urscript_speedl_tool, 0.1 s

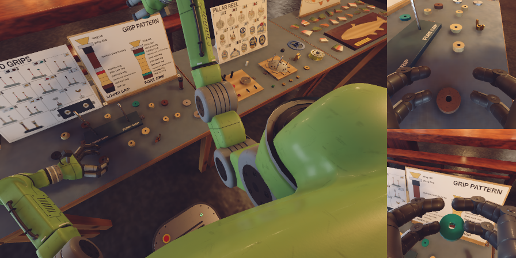R -183 253 655, -65 50 57, 66 0 75, 8, tips 18 -16 128, 18 8 127, -18 24 130, -18 -23 130. L -370 624 264, 60 50 62, 72 -1 -69, 52, tips 18 34 134, 18 -34 134, -18 -34 134, -18 34 134. Base. Camera 1462, 0 85 53, 100 0 0

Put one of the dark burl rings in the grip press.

speedl(in_tool([0.000, 0.000, 0.000, 0.00, 0.00, 0.00]), a=5) # right
rq_move(240) # right
set_thumb([0.000, 0.000, 0.000]) # right
set_index([0.000, 0.000, 0.000]) # right
set_middle([0.000, 0.000, 0.000]) # right
set_ring([0.000, 0.000, 0.000]) # right
speedl(in_tool([0.000, 0.000, 0.000, 0.00, 0.00, 0.00]), a=5) # left
rq_move(148) # left
set_thumb([0.000, 0.000, 0.000]) # left
set_index([0.000, 0.000, 0.000]) # left
set_middle([0.000, 0.000, 0.000]) # left
set_ring([0.000, 0.000, 0.000]) # left
set_base([0.000, 0.000, 0.00])
